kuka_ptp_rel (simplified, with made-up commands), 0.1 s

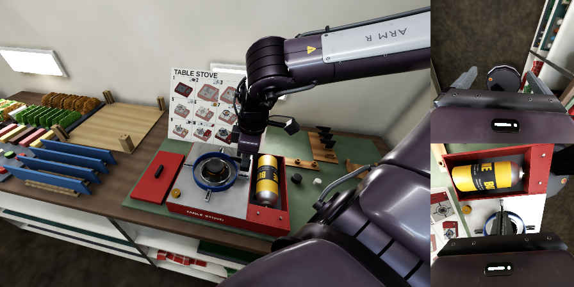R joints 2 129 11 135 -67 34 105, 335 -309 163, -1 0 -100, -65 76 0, 3. L joints 8 130 -13 117 -68 34 -19, 354 449 162, 0 0 -100, 71 -71 0, 110. Torso joints 623. Base. Head -36 43. Camera 121 -47 539, 59 -43 -68, -59 -81 0

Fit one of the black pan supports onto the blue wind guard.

R: PTP_REL {A1 -0.04, A2 -0.03, A3 -0.03, A4 0.09, A5 0.06, A6 -0.11, A7 0.08}
R: GRIP(0.0)
L: PTP_REL {A1 0.05, A2 0.02, A3 -0.02, A4 -0.02, A5 -0.03, A6 0.05, A7 -0.05}
